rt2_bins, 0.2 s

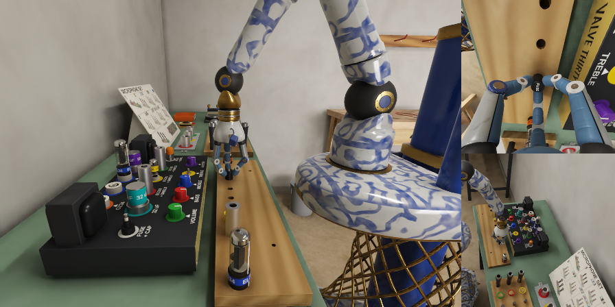R 406 -56 52, -1 0 -100, 91 -42 -1, 19, tips 0 -18 147, 15 8 146, -15 9 147. Base. Camera 435 577 318, -5 -95 -32, -100 5 1

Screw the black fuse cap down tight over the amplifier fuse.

0 128 128 128 128 128 128 247 128 128 128 128 128 128 128 128 128 128 128 128
